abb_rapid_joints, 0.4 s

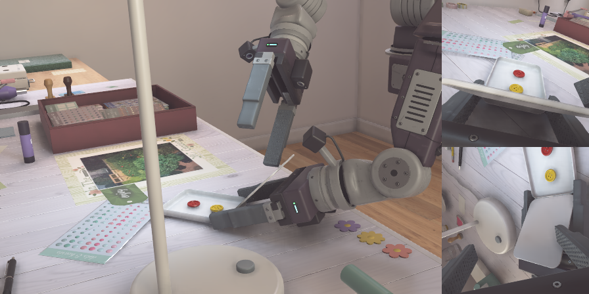R joints -18 41 97 94 14 -19, 592 57 128, 55 45 -71, -55 -44 -71, 110. L joints 4 75 83 116 59 21, 626 23 15, 59 -73 -34, -78 -63 0, 88. Torso joints 576. Camera 929 702 358, -37 -88 -31, -91 41 -5
T_ROB_R: MoveAbsJ [-18.3,41.1,96.6,94.1,14.5,-19.0], vmax, fine, tool0;
T_ROB_R: g_MoveTo 110.0;
T_ROB_L: MoveAbsJ [3.7,75.1,82.6,116.1,58.9,21.0], vmax, fine, tool0;
T_ROB_L: g_MoveTo 87.9;
Set_torso [576.4];

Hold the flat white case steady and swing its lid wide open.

T_ROB_R: MoveAbsJ [-18.3,41.1,96.6,93.9,14.5,-18.9], vmax, fine, tool0;
T_ROB_L: MoveAbsJ [3.7,75.1,82.7,115.9,58.3,21.2], vmax, fine, tool0;
T_ROB_L: g_MoveTo 107.9;
